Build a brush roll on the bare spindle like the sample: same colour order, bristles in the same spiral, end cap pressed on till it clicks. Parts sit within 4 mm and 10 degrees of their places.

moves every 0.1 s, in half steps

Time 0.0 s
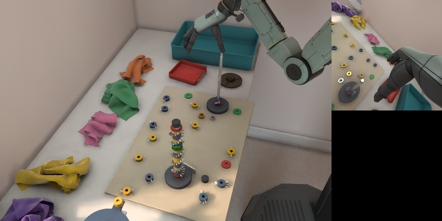C542 R534669528500600500400500508115t519487648i527625649m505626650r484626645e608652469

hold
Rm500498500
Ri497500500m500477498r500488501
Ri495500500m501448482r500451492
Ri493500499m502436455r502430465
Rm502453450r503440438
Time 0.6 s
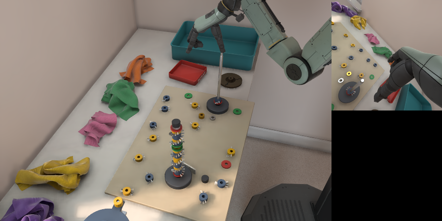C542 R534669528500600500400500508087t519487648i521622649m506563619r484563624e608652469

Rm502480464r504472445
hold
Rm500498492r500500491
Ri500501500m500500494
R487496494500502500500t500503501i500497500m500500496
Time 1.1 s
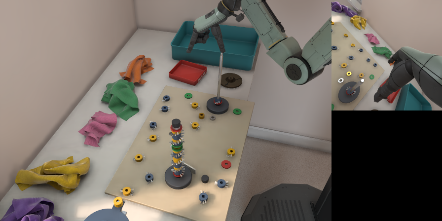C542 R534669528500600500400500508081t520487647i520621650m508552590r487548580e608652469

R468490486498506500500t500507501i500494500
R449490473498510500500t500510501i500491500
R435498457496514501500t500511500i500490500
R437512439496522501500t500510500i500490500
R449526425496530501500t500510500i500489500
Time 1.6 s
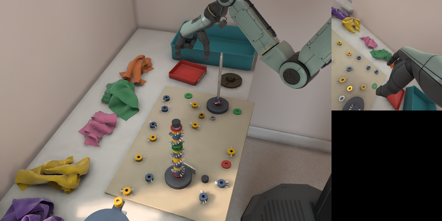C542 R519669517500600496403501523058t520502649i520606650m508553590r487548580e603653465

R461532414496536503500t500511500i500489500
R471534410494536503500t500511500i500489500
R482532405493534505500t500511500i500489500
R489530402493534505500t500510500i500495500
R495530399493534505500t500504500i500499500
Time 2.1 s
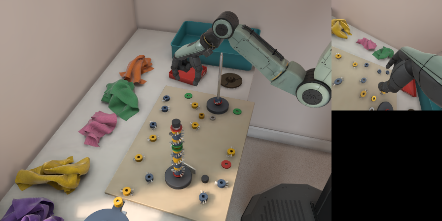C542 R513677493495600492414500552036t520517649i520591650m508553590r487548580e612658448

R501528397491534507500t500511499i501486498m500500498r500500498
R509530398491532507500t500499500i500498500m500499500r500500499
R513530399493530507500t500501500i499500500m500500501
R517532399493528507500t500500501m500500501r500500501
R521532402493528507500t500502500
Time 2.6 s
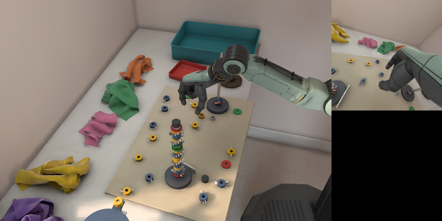C542 R515686464486598489434499575030t520521649i520589650m508552590r487548579e627660438

R527534405493528507500
R531534405491526507500
R532536409491524507500
R534540412493522507500
R536542412495522509500
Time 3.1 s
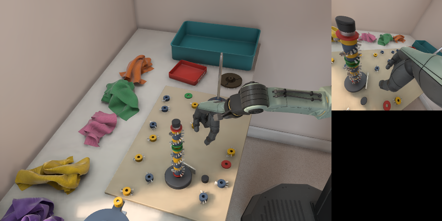C542 R524695439475596488454499589029t520523649i519589650m508552590r487548580e638660439

R539544414495524509500
R541548417493524509500
R545554419493524509500
R544560427494524511500
R540568439494524513500
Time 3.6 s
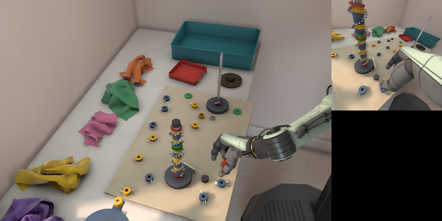C542 R536711415460591493479498598029t520523649i519589650m508552590r487548580e638660443

R532568456494522511500
R519556478495518509500
R509540495495512505500
R504520501
R500506500
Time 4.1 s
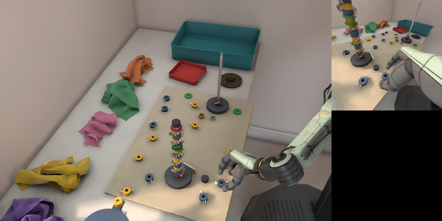C542 R540721411453588495490500600029t520523649i519589650m508552590r487548580e635660442

hold
hold
hold
R500502502
R501506504
R501508506
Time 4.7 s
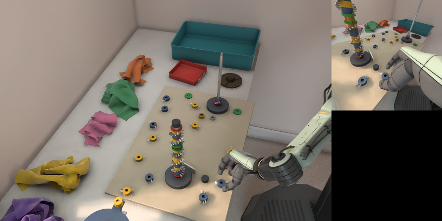C542 R540722411454588495490500600029t520523649i519589650m508552590r487548580e635660442

R501510506
R499510506
R499508506
R501508506
R501510506
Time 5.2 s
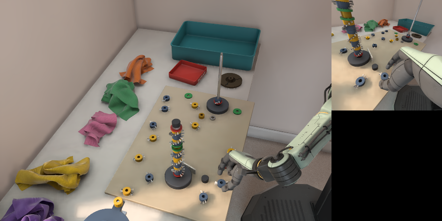C542 R540725413454588495490500600029t520523649i519589650m508552590r487548580e636660442

R499510504
R500510502
R500510500
R500510500
R500510500
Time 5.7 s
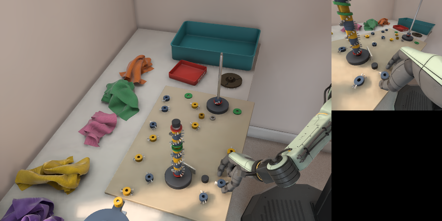C542 R540728413453588495490500600029t520523649i519589650m508552590r487548580e636660442

R500510500
R500500500
hold
hold
hold
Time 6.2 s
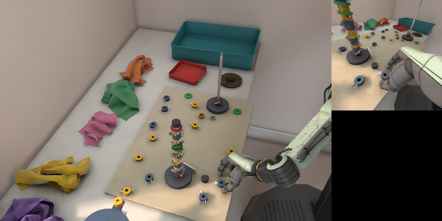C542 R540728413454588495490500600029t520523649i519589650m508552590r487548580e636660442

hold
hold
Rt499502500i500498500
R500502498502500500500t499505500i500495500
R502502498t500505500
Ri500495500
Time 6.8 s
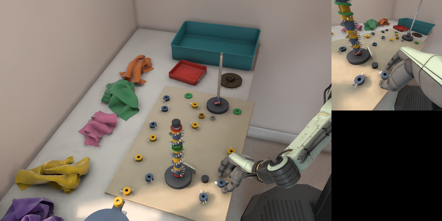C542 R540728413453588496490500599025t520525649i520586650m508552589r487548580e635660442

Rt499505500i500495500
Rt499505500i500495500
Rt499505500i501495500
Rt499506499i501495500
Rt499507499i501495500
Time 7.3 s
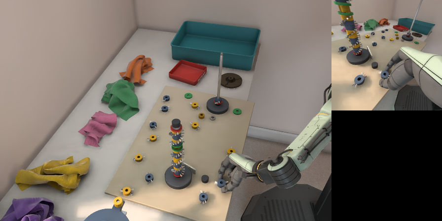C542 R540728413453588495490500599019t520528649i521579650m508552589r487548580e635660442

Ri500495500
Rt499505500i500495500
R500500502t499505500i500495500
R500486502t499504499i500497499r500500499
R500470502500502500500t500510497i502492497m500500497r500500497
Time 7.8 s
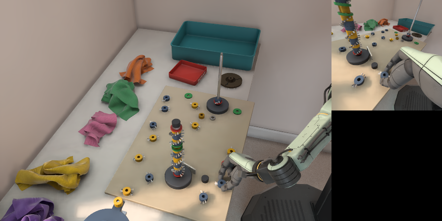C542 R540727413453588496490500600013t520531649i521575651m508552589r487548580e636660442

R501450510500508500500t501511497i502490496m500500496r500500496
R499434522500516500500t501506498i501494498
R498432544500524500500t501507499m500500496r500500496
R499436566502530502500t501508498i501492498m500500496
R502446581502532502500t501510498i501491497m500500496r500500497
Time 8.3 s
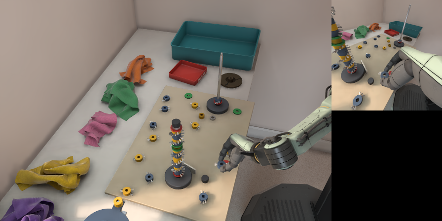C542 R540712421453588502504500600013t520531648i521574650m508552584r487548575e637660442

R504454589502534500500t501512498i501489497m500500496r500501497
R508460594502534500500t502513497i502487496m500500496r500501497
R510464594502532500500t502515497i502486496r500501497
R514468595502532500500m500500497r500501497
R518468595502530500500m500501497
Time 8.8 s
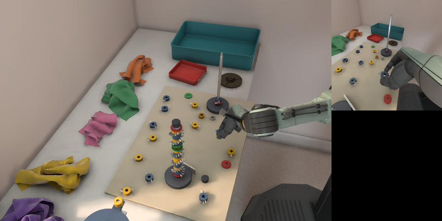C542 R542700446456588516534500594012t520532649i521574650m508553579r487550570e639660441

R520468595502528500500r500501498
R524468596502528500500
R528468592504528501500
R531466591504526501500
R535464589502522500500
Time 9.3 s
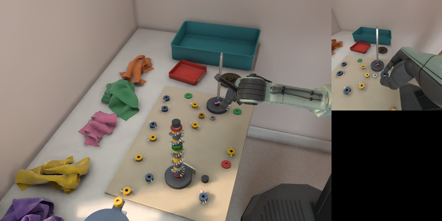C542 R548691473461588526557500582012t520533649i521574650m508554576r487551568e640660438

R539464588502520500500
R543464586502520498500
R546462583504518499500
R550460579504516501500
R554460578502516500500
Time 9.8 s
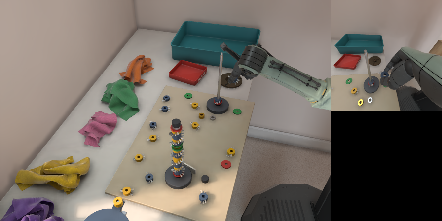C542 R560681496466588533570501571012t520533649i521574650m508554576r487551567e640660435

R559462576502514498500
R563462573504510499500
R568464569504510499500
R574468566502510500500
R579474561502508500500
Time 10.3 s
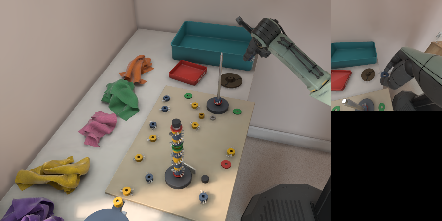C542 R577670517470588536577500563012t520533649i521574650m508554576r487551567e638660432

R584478553502506498500
R583484543502506498500
R578490532502506498500
R564496520502506498500
R547500510
